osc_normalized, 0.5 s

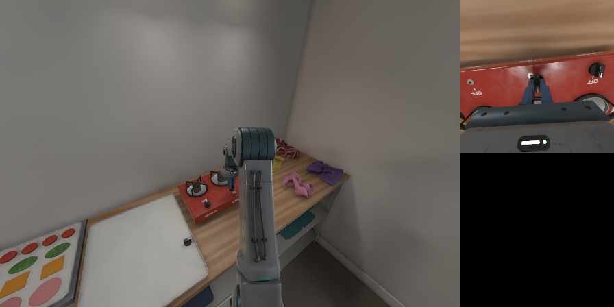R 544 -224 125, -1 0 -100, -3 100 0, 11. Base. Camera 1 104 711, 74 -44 -51, -51 -86 0

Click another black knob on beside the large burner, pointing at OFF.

[-0.009, -0.077, -0.061, -0.011, -0.001, 0.016, 1.00, 0.000, 0.000, 0.000]
